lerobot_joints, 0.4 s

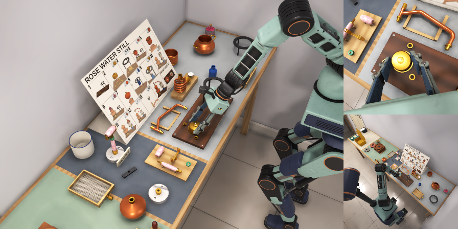R joints -48 45 -23 123 135 26 43, 491 279 48, 41 34 -84, 65 -76 1, 54. Torso joints 342. Base. Camera 108 1176 1167, 33 -59 -74, -88 -48 -1
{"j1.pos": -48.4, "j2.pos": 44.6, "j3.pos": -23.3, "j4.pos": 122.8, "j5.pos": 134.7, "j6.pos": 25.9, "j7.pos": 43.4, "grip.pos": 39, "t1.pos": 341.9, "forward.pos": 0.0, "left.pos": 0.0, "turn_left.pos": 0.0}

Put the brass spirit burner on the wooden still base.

{"j1.pos": -48.3, "j2.pos": 44.6, "j3.pos": -23.1, "j4.pos": 122.7, "j5.pos": 134.6, "j6.pos": 25.8, "j7.pos": 43.5, "grip.pos": 69, "t1.pos": 341.8, "forward.pos": 0.0, "left.pos": 0.0, "turn_left.pos": 0.0}
